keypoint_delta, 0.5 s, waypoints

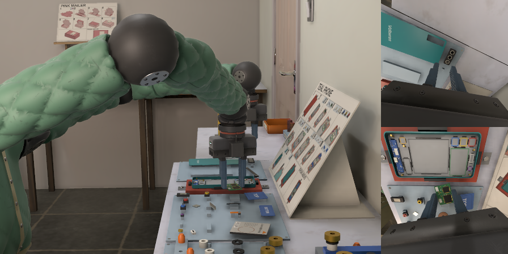R 97 410 1378, 0 100 0, 98 0 21, 35. L 166 379 1683, 1 100 -4, 99 0 17, 28. Camera 1269, 0 19 98, 100 3 0

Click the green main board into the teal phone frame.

R527498565504500511498499487 L501501500
